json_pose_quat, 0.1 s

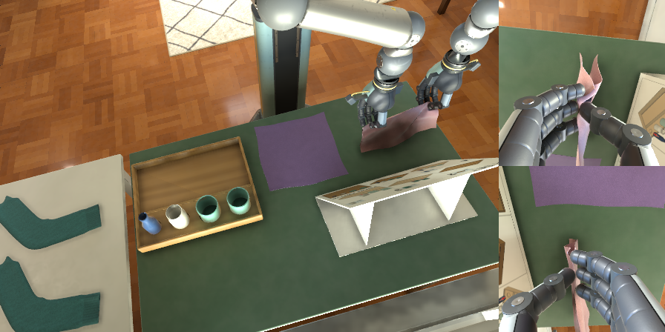R 467 87 139, 0 -1 -100, -100 -1 0, 0, tips 0 -17 144, 23 -3 145, 0 1 147, -23 -2 145. L 469 277 140, 1 -1 -100, 100 1 1, 0, tips 0 6 142, 23 -6 145, 0 -11 146, -23 -6 145. Base. Camera 965 -344 933, -50 5 -87, 26 96 -9
{"right": {"position": [0.467, 0.087, 0.139], "rotation": [0.003, 0.712, -0.702, 0.004], "gripper": 0.000, "thumb": [0.000, -0.017, 0.144], "index": [0.023, -0.003, 0.145], "middle": [0.000, 0.001, 0.147], "ring": [-0.023, -0.002, 0.145]}, "left": {"position": [0.469, 0.277, 0.140], "rotation": [0.005, 0.705, 0.709, 0.001], "gripper": 0.000, "thumb": [0.000, 0.006, 0.142], "index": [0.023, -0.006, 0.145], "middle": [0.000, -0.011, 0.146], "ring": [-0.023, -0.006, 0.145]}, "base": [0.000, 0.000, 0.000]}

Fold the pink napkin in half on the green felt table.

{"right": {"position": [0.462, 0.087, 0.134], "rotation": [0.005, 0.712, -0.702, 0.004], "thumb": [0.000, -0.013, 0.143], "middle": [0.000, -0.004, 0.145], "ring": [-0.023, -0.001, 0.145]}, "left": {"position": [0.464, 0.279, 0.136], "rotation": [0.003, 0.705, 0.709, 0.001], "thumb": [0.000, 0.003, 0.141], "index": [0.023, -0.006, 0.144], "middle": [0.000, -0.005, 0.144], "ring": [-0.023, -0.005, 0.145]}}
